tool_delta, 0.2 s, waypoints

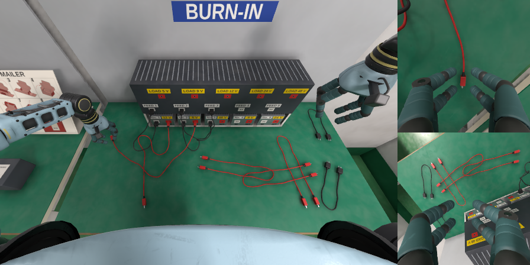R 349 304 266, 0 100 1, -91 0 42, 29, tips 18 -23 131, 19 23 131, -19 23 131, -19 -23 131. L -420 598 368, 1 100 0, -84 0 -54, 23, tips 19 20 131, 19 -20 131, -19 -20 131, -19 19 131. Base. Head 0 57. Camera 650, 0 84 55, 100 0 0

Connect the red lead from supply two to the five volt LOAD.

R500500500500500500499t500499500i500501500m500500500r500500500 L500499501500500500501t500501500i500500500m500500500r500500500 B500500500
